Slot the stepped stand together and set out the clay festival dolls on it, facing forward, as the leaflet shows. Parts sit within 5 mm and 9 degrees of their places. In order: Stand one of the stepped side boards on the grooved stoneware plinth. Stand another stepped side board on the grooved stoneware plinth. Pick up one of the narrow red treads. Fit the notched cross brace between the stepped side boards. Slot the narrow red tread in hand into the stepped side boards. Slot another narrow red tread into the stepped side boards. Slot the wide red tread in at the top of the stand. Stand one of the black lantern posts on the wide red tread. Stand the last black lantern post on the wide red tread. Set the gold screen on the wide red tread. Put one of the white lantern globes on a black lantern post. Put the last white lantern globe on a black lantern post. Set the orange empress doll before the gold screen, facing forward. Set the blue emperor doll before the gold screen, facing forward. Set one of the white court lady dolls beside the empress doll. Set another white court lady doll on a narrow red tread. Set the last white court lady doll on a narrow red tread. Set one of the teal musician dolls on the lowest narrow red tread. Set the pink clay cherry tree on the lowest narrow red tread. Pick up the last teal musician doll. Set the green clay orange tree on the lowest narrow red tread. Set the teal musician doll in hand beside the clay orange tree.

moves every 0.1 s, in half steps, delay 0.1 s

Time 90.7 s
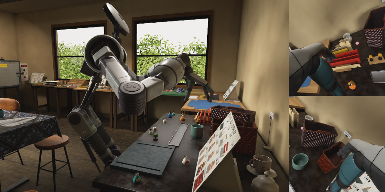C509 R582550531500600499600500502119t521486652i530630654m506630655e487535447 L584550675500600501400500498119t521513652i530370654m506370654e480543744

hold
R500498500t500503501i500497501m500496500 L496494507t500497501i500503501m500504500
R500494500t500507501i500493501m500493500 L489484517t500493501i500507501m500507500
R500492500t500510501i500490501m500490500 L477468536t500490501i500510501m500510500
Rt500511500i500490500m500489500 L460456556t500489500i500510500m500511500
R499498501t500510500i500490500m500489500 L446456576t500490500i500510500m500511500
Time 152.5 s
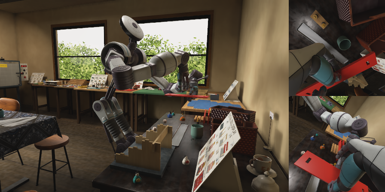C509 R572541596501600501551498586085t521505653i530610655m506610655e470518514 L587554598450512414494401490003t522455653i530432654m507430653e569561738

R500502500
R497514500500502497500
R496530499500504494500t500503500i500499500m500498500
R496540499500504494500t500502500i500501500m500499500
R499542499501502496500t500507500i500498500m500498500
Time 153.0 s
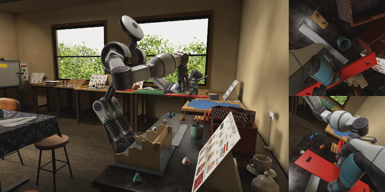C509 R571546596504600501553497585082t521507653i530610655m506609655e467520513 L587555598450512414494401490003t522455653i530432654m507430653e569561738

R500540500t500502500i500499500e484508499
R503532500i499500500
R501518499i500498500m500499500
Rt500499500
hold
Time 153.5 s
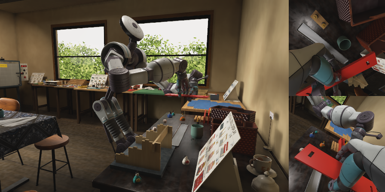C509 R571553596504600502553496585078t521509653i530608655m506608655e465521514 L587555598450512414494401490003t522455653i530432654m507430653e569561738

Rt500502500m500498500
Rt500505500i500497500m500495500
Rt500509500i500493500m500492500
Rt500511500i500490500m500490500
Rt500509500i500489500m500495500
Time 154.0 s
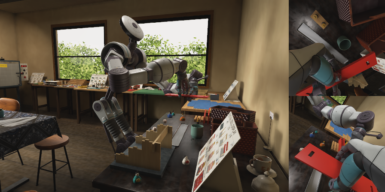C509 R571552596505600502553496585065t521516653i530601655m506601655e465521514 L587555598450512414494401490003t522455653i530432654m507430653e569561738

Rt500499500i500500499m500499500
Rt501505500i500498500m500498499
Rt501512499i500494499m500496499
Rt501517498i500490499m500494498
Rm500494499
Rt501517498i500489499m500492499 Lm500504499
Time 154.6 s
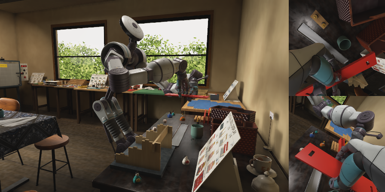C509 R571552596505600502553496585062t522517653i530599654m506600654e465521514 L587555598450512414494401490003t522455653i530432654m507430653e569561738

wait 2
Lt501492498i500504499m500502499
Lt500501500i500501500m500500499
Li500499500m500499500
hold
Lt500500499i500499500m500499500
Lt500501500i500499500m500499500
Lt500505500i500495500m500495500
Lt500507500i500490499m500493500
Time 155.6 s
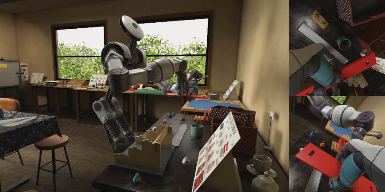C509 R571552596505600502553496585062t522517653i530599654m506599655e465521514 L587554598450512414494401490010t521458653i530428655m506427654e569561738

Lt500505500i500492499
Li500496500
Lm500499501
hold
L504500507t500501500i500499500m499499500
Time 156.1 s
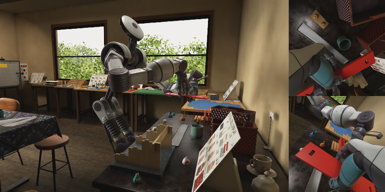C509 R571553596504600502553496585062t522517653i530599654m506599655e465521514 L587554598450512414494401490022t521463653i530421655m506421655e569561738

L510498518i500499500
L520496534m500499500
L531492552
L535492556
L528494543e505486535
